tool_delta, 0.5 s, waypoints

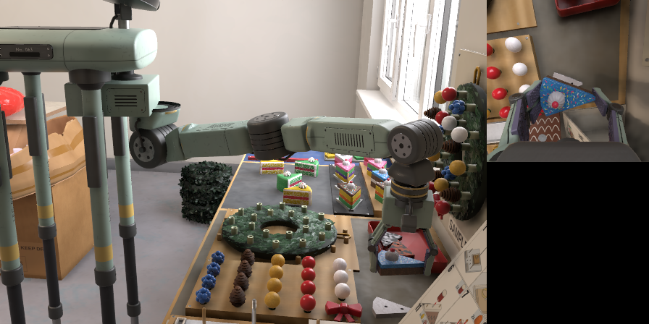R 300 451 851, 3 99 10, 97 0 -26, 83. Base. Camera 553, 0 29 96, 100 -1 0

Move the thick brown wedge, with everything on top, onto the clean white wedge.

R488496554500500500493 B500500500
